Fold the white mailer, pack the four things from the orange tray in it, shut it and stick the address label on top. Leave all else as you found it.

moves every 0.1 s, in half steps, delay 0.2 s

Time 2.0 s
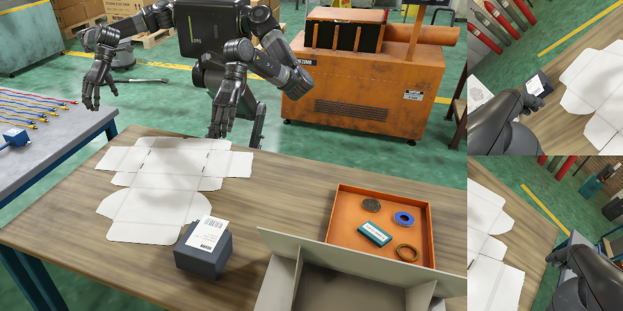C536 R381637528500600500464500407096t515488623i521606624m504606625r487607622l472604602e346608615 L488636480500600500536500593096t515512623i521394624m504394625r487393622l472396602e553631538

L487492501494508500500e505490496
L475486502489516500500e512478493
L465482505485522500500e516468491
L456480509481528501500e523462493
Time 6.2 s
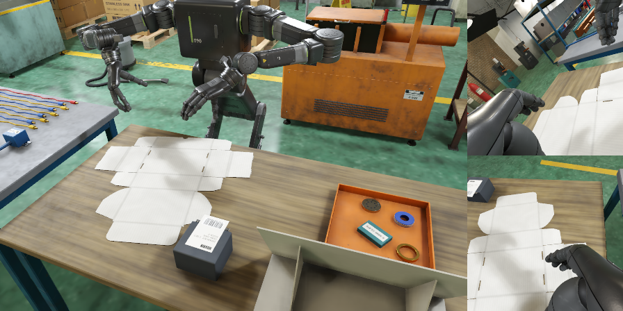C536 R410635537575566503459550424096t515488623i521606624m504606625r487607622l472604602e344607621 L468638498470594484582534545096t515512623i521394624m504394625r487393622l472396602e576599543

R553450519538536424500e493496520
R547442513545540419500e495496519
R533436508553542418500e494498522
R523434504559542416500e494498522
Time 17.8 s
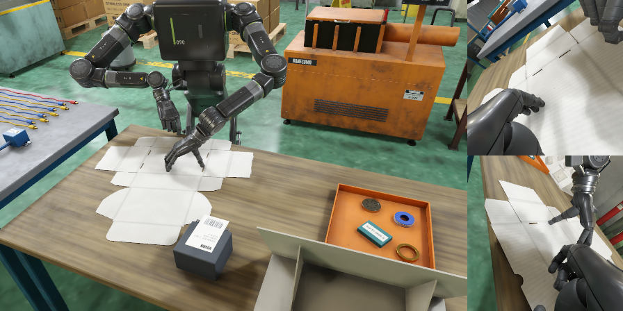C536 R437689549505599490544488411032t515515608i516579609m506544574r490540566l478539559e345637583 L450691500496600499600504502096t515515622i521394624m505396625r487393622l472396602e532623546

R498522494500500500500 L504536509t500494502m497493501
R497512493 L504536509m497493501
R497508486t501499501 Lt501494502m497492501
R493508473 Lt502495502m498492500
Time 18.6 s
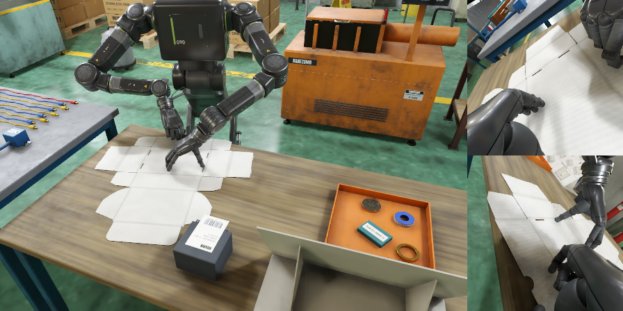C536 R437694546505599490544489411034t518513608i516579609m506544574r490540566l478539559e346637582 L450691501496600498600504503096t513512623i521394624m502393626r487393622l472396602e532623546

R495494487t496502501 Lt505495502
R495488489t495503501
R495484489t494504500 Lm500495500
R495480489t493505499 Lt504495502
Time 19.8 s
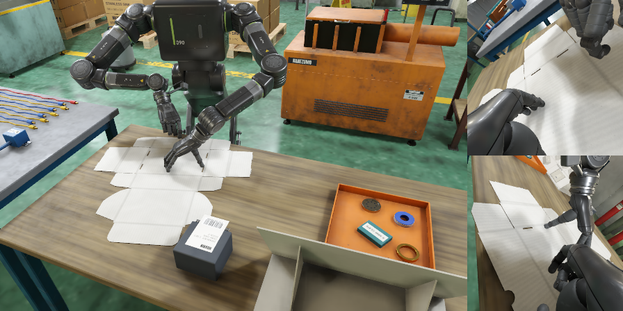C536 R436684541504600491543490411029t512518607i516579609m506544574r490540566l478539559e345631578 L450691500498600498600502503096t516513623i521394624m503390624r487393622l472396602e532622546

R492474464503506501500 Lm502503503
R485478457502514499500
R479482453500522500500 Lt503494502m502504503
R471490449500526500500
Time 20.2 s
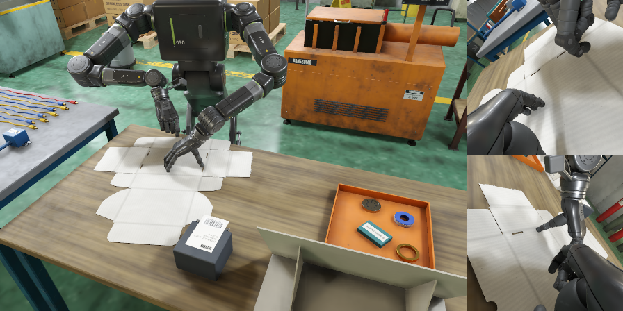C536 R435679535503600493541493409032t515515608i516579609m506544574r490540566l478539559e346627575 L450691500497600498600503503096t516513623i521394624m503391624r487393622l472396602e532622546

R465498445500528500500e501492493 Lm502505502
R460508443500528500500
R460518445500528500500 Lt502494502m502506502
R464528448500526500500 Lt502493502
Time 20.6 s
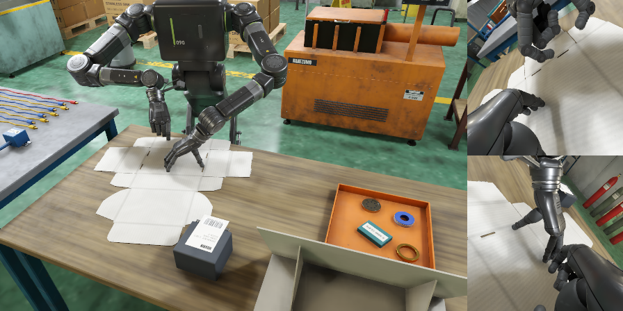C536 R429677524502600493522493403032t515515608i516579609m506544574r490540566l478539559e346626574 L450691500497600498600503503096t516513623i521394624m503391625r487393622l472396602e532622546

R471532456500520500500 Lm503506502
R482522473500510500500 Lm503507502
Lt502492502
R499502498
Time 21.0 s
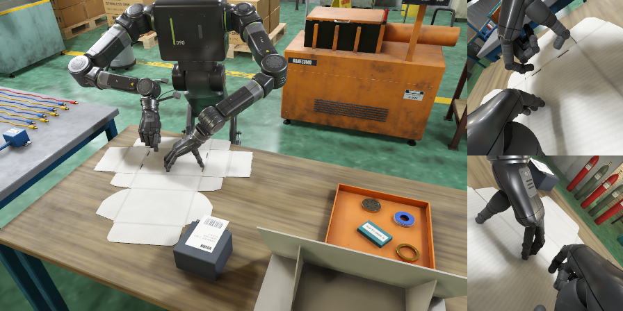C536 R422683514501600493506493400032t515515608i516579609m506544574r490540566l478539559e348628574 L450691500497600498600503503096t516514622i521394624m504391625r487393622l472396602e532622546

Lm503508502
R500500500 Lt502491503
Lt502490503
Lm503509503
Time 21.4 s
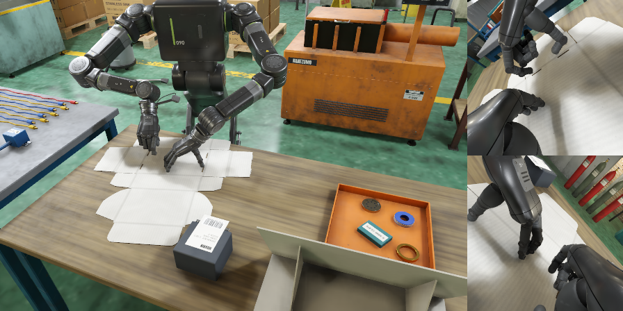C536 R422683514501600493506493400032t515515608i516579609m506544574r490540566l478539559e348628574 L449691500497600498600503503096t516514622i521394624m504392625r487393622l472396602e532622546

R499484498 Lt501489503
R499458498
R499438498e495468487 Lm503510503
R500430500e495466487 Lt501489503
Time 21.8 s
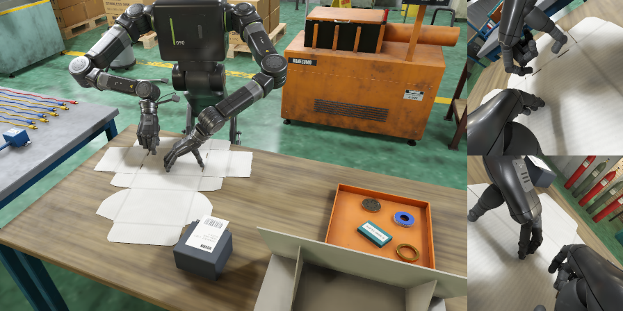C536 R422681514501600493506493400032t515515608i516579609m506544574r490540566l478539559e347627573 L450691500497600498600503503096t516514622i521394624m504391625r487393622l472396602e532622546

R510452520500492500500e491476495 Lm503511503
R528494558500478500500e489498509 Lt501488503
R540526587501466502500 Lm503512503
R545534600501462502500
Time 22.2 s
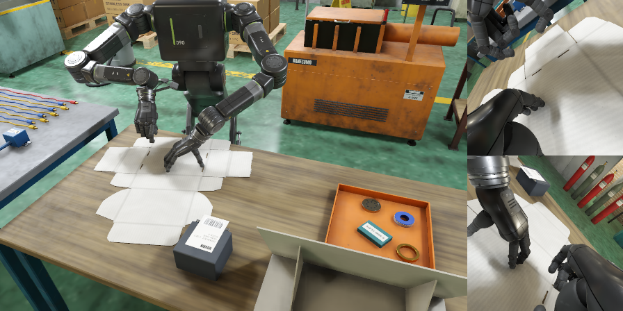C536 R423670517501600493510493401032t515515608i516579609m506544574r490540566l478539559e345622573 L450691500497600498600503503096t516514622i521394624m504392625r487393622l472396602e532622546

R546532598500462500500 Lt501487504m503513503
R546534598502462499500e498522516
R536548583499470498500e498528522
R520568559494484496500e497546536 Lt501487503m503514503
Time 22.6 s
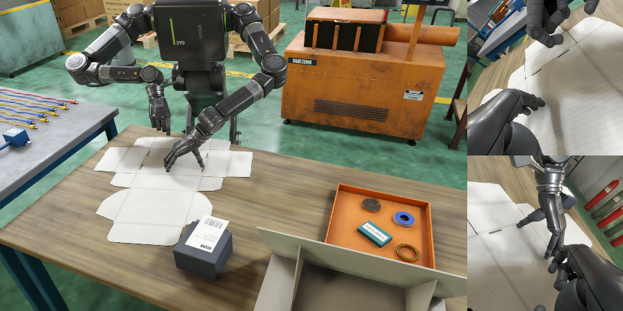C536 R433678540502600493539493408032t515515608i516579609m506544574r490540566l478539559e344628577 L449691500497600498600503503096t515513623i521394624m504392625r487393622l472396602e532622546

R507576532491496495500e499548539
R501562513
R500542500 Lm503515503
R498528496 Lt501486504
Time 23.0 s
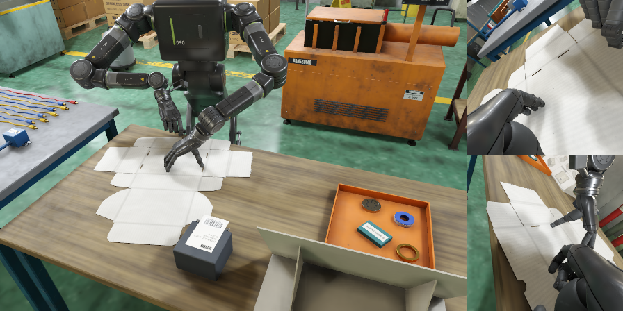C536 R436690549505599489545488412032t515515608i516579609m506544574r490540566l478539559e344636583 L450691500497600498600503503096t515513623i521394624m504392625r487393622l472396602e532622546

R500518496 L507536512t501485504
R499508492 Lm503516503
R496508480
R494508464t501499501
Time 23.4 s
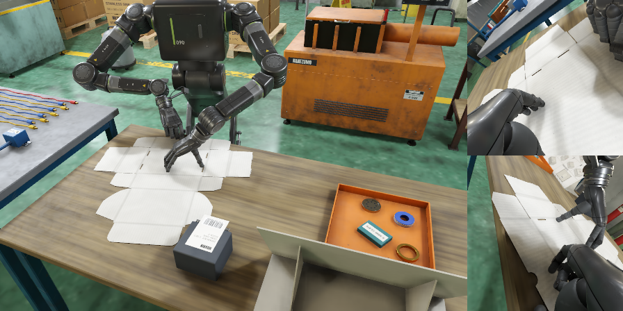C536 R436694549505599489545488412032t515515607i516579609m506544574r490540566l478539559e344637584 L450691500497600498600503504096t515513623i521394624m504392625r487393622l472396602e532622546

R494508464 Lm503517502
R495508476
R496506484t497502501 Lt502485504m504518502
R497498486
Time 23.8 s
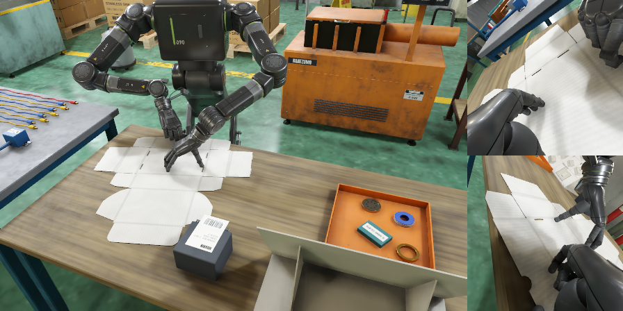C536 R436694545505599490546489412034t519512608i516579609m506544574r490540566l478539559e344636583 L449691500497600498600503504096t514513623i521394624m503392625r487393622l472396602e532622546

R497490486t495503501
R497486488
R497482488t494505499 Lm503517503
R497480486t493506498e495484489
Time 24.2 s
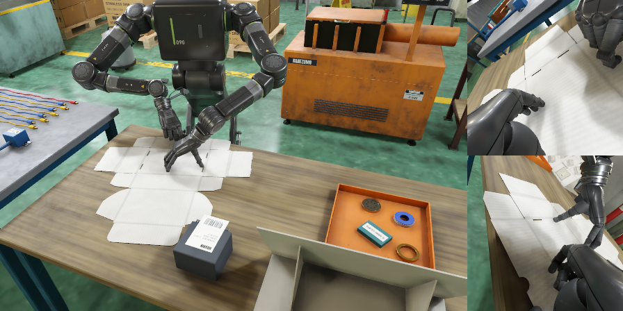C536 R436693545505599490545488412035t519511610i516579609m506544574r490540566l478539559e344636583 L449691500497600498600503503096t515513623i521394624m504393625r487393622l472396602e532622546

R496478484 Lt503485504
R496474480501500502500t493507497
R497472476t493507497
R496470474503500501500t493508497
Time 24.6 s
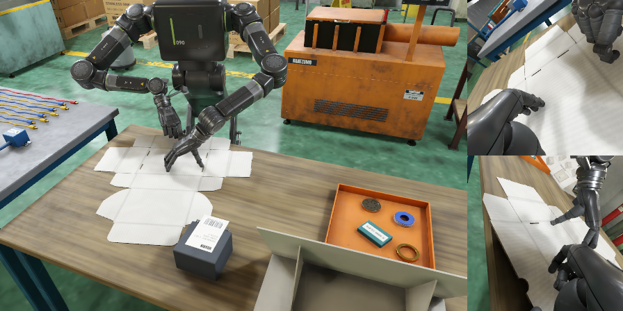C536 R436690544505599490545488412035t518512610i516579609m506544574r490540566l478539559e344633581 L450691500497600498600503503096t515512623i521394624m504393625r487393622l472396602e532622546

R496468469503500501500t492508496
R494466464503500503500
R494468459t493509496 Lm502518502
R492472454502504504500t493508496
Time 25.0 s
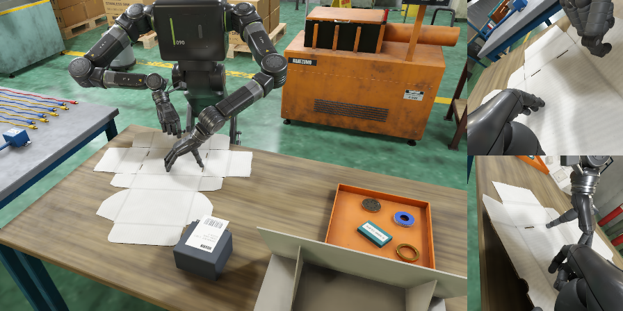C536 R436684542505600492545491411034t516512609i516579609m506544574r490540566l478539559e344629578 L450691500497600498600503503096t515512623i521394624m504393625r487393622l472396602e532622546

R487476447501512502500
R480484441500518500500
R471494439500524500500e503488490
R464500437500528500500t497501500 Lt504486504
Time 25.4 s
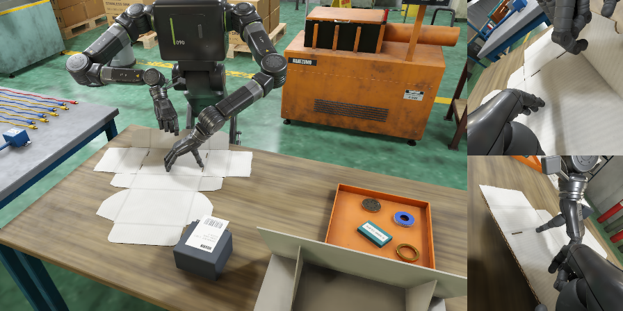C536 R434677535503600494540493409028t513518606i516579609m506544574r490540566l478539559e345626575 L449691500497600498600503503096t514512623i521394624m504394625r487393622l472396602e532623546

R460502439500528500500t499500501
R458510439500528500500t500499501
R461522442498528501500t500499501 Lm502516503
R465532445498524501500t500499501
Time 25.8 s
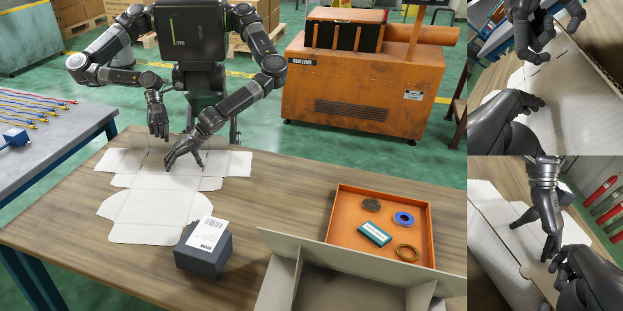C536 R427678523502600494522493403028t512518606i516579609m506544574r490540566l478539559e345625574 L449691500497600498600503503096t515512623i521394624m504394625r487393622l472396602e532623546

R473530461500516500500t500498502 Lt503486503
R483518479t500498502 Lt503487503
Rt500498502
Lt503487503
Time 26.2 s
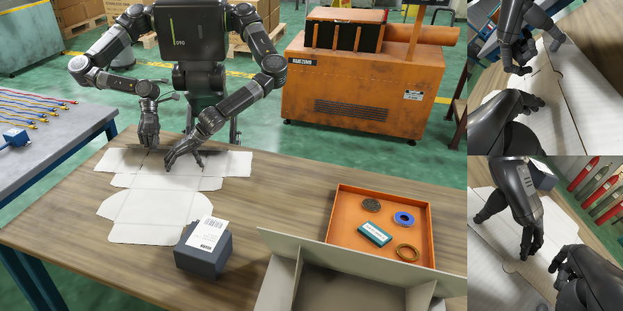C536 R422683513501600493508493401030t514516607i516579609m506544574r490540566l478539559e347627573 L449691500497600498600503503096t515512623i521394624m504394625r487393622l472396602e532622546

R495508498t499498502 Lm502516503
R500500504
R506486515e498490496
R514474529
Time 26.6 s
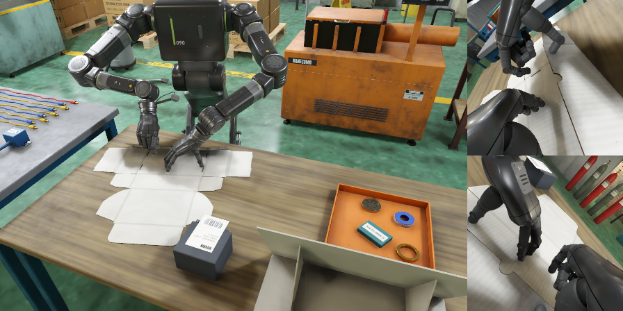C536 R422682514501600493507493401031t515516608i516579609m506544574r490540566l478539559e347627573 L449691500497600498600503503096t515513623i521394624m504394626r487393622l472396602e532622546

R522466538500498500500t500499501 Lt503487504m502515502
R524458538
R516446524t501500500 Lt503486504
R497450499500492500500t501501499
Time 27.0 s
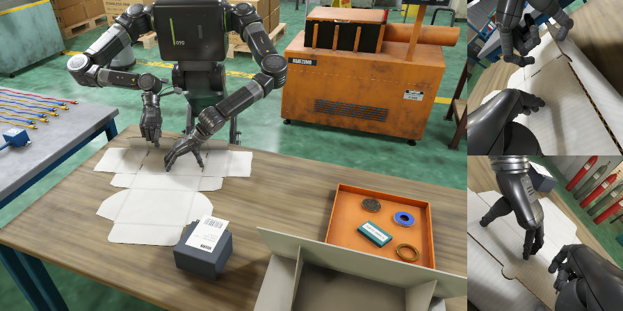C536 R425676521501600493508493401034t514513610i516579609m506544574r490540566l478539559e347626573 L449691500496600498600504503096t515513623i521394624m504395625r487393622l472396602e532623546

R475474469500478500500 Lm501514502
R457492448500468500500t501501499
R451500442500464500500e460462523 Lm501514502
R451498442499464498500e466462518
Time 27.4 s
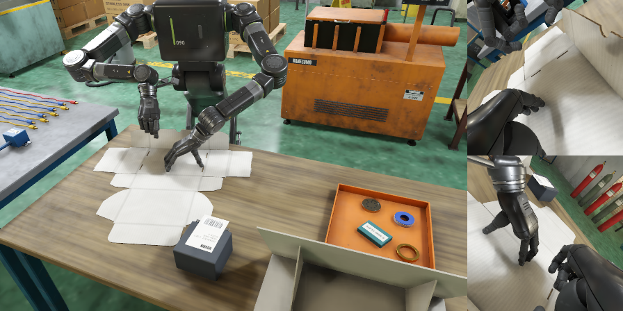C536 R421670516501600493521493403033t515514609i516579609m506544574r490540566l478539559e342620574 L449691500496600498600504503096t515512623i521394624m504395625r487393622l472396602e532622546

R451498444499464498500e474466515 Lm502513503
R453498443499464498500e482470509
R452498442497466499500e490472502
R451500442497466499500 Lm501513502
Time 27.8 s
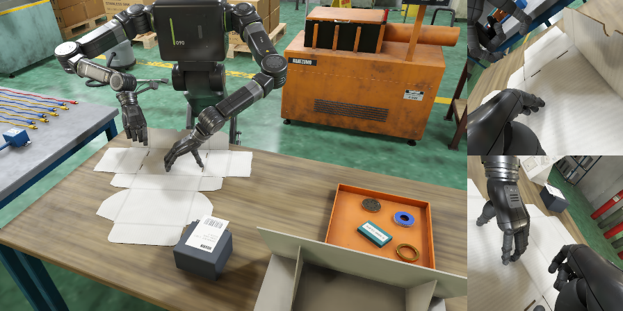C536 R412669505504600493546492412032t516514609i516579609m506544574r490540566l478539559e337613577 L449691500497600498600503503096t515512623i521394624m504394625r487393622l472396602e532622546

R451500444499464498500
R452500442499464498500
R452498442497464499500 Lm501512502
R455500443498464501500 Lt503487503
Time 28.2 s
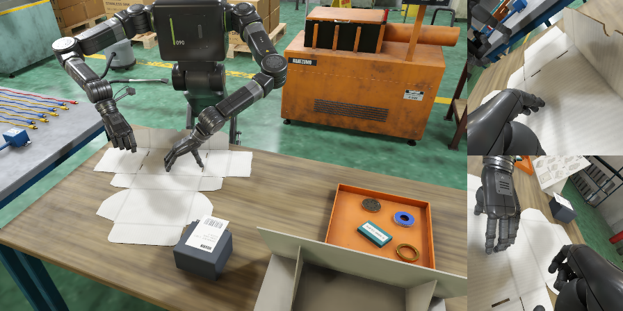C536 R401669492506600494567491426032t516514609i516579609m506544574r490540566l478539559e338610575 L449691500497600498600503503096t515512623i521394624m504394625r487393622l472396602e532622546

R455500443498464501500 Lt503488503
R463522457497472499500
R475558480497486499500
R484588498 Lm502511503
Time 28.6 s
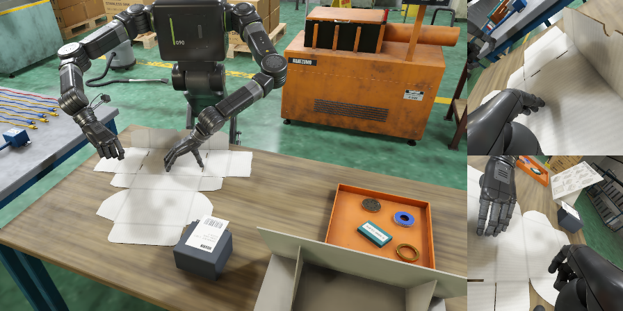C536 R392670481509599494582489444032t516514609i516579609m506544574r490540566l478539559e346614568 L449691500497600498600503503096t515513623i521394624m504395625r487393622l472396602e532622546

R487594501
R491582499
R496564500 Lt502487503m501511503
R499540498e519512492
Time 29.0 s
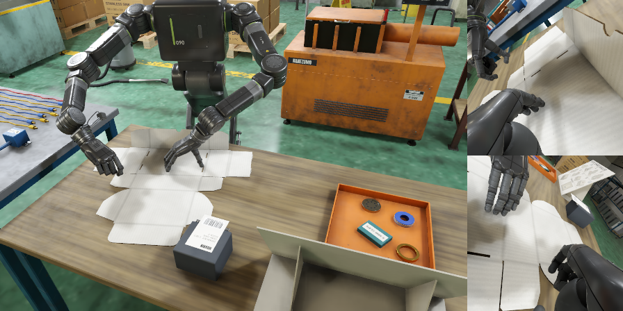C536 R389689481509599494583489445032t516514609i516579609m506544574r490540566l478539559e352624568 L449691500497600498600503503096t515513623i521394624m504394625r487393622l472396602e532622546

R500528500e511508495
R504516498e509506496 Lm501511503
R506512500e506504498
R514510498e507504497 Lm501511502
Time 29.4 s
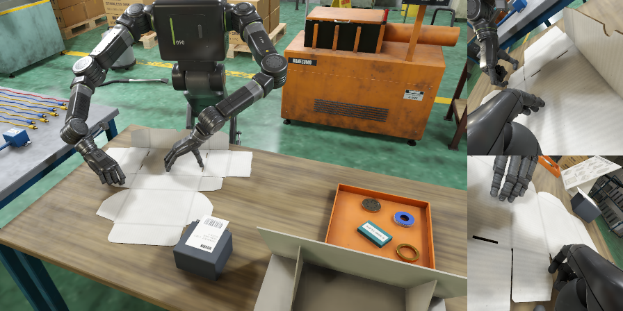C536 R389695481509599493583489445032t515515607i516579609m506544574r490540566l478539559e355626567 L450691500497600498600503503096t515512623i521394624m504394626r487393622l472396602e532622546

R527510498e509506496 Lt503487504
R529508497
Lm502510502
R517504500501498497500
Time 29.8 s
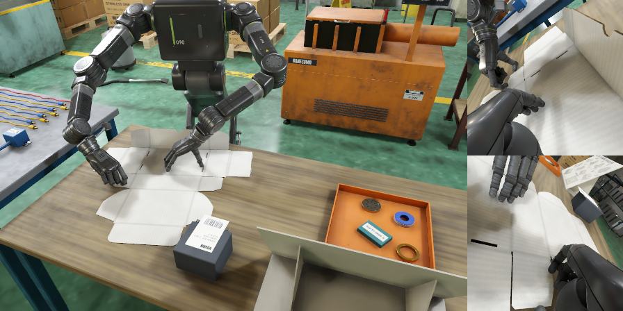C536 R391694480507600493583490445033t514513608i516579609m506544574r490540566l478539559e356626566 L449691500497600498600503503096t515513623i521394624m503395625r487393622l472396602e532622546

R515496500t503502501
R513488499t504502501 Lm502509503
R511480500t505503500 Lm502508503
R513474499
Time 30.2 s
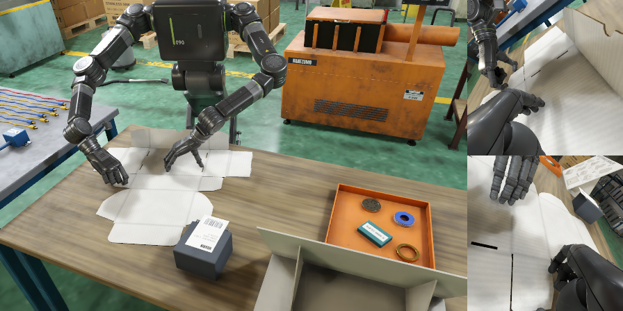C536 R392694481508600494583490446035t513512610i516579609m506544574r490540566l478539559e356625566 L449691500497600498600503503096t515513623i521394624m504395625r487393622l472396602e532622546

R514470498t506504498
R521466498t506505498
R527464498 Lm501508502
R534466499t506505498
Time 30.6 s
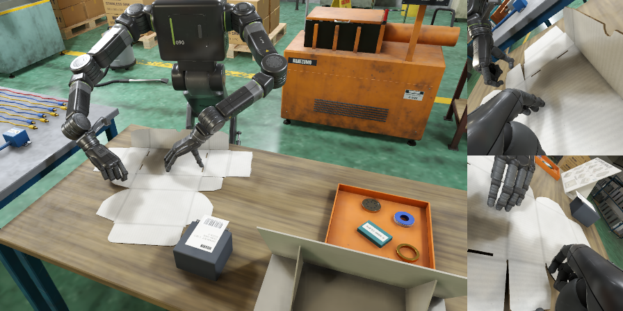C536 R393688480508599494583490446034t514512609i516579609m506544574r490540566l478539559e353623567 L449691500497600498600503503096t516512623i521394624m505394625r487393622l472396602e532622546

R542466498t506506498
R552468496t506506498 Lt502488503
R561474495t506505498
R567486494t505504499e516488485 Lm501508503
